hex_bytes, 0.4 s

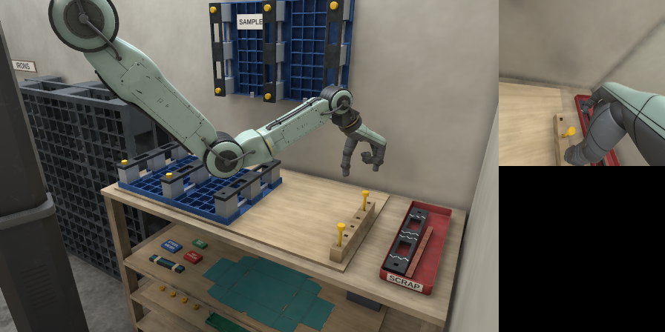R 334 451 996, -1 100 1, 95 1 31, 58, tips 19 4 148, 19 108 150, 8 53 89, -13 48 80. Base. Camera 1447, -1 40 92, 100 3 0

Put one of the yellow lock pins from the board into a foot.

7688A49698017F285D808800800800800800800800800800800800800800800800
